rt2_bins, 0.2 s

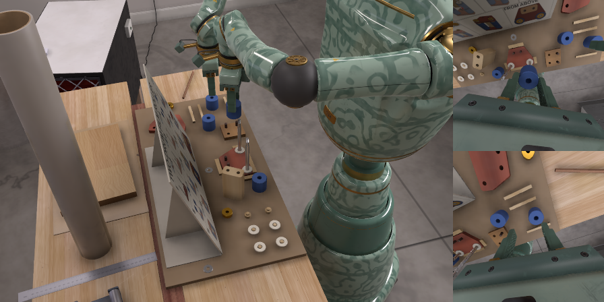R 367 -326 114, -1 0 -100, -26 -97 1, 52. L 369 -114 206, 1 1 -100, -50 -87 -1, 38. Base. Camera 679 791 959, -21 -68 -70, -94 33 -3

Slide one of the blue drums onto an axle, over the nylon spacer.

0 128 128 128 128 128 128 133 125 122 129 128 128 128 254 128 128 128
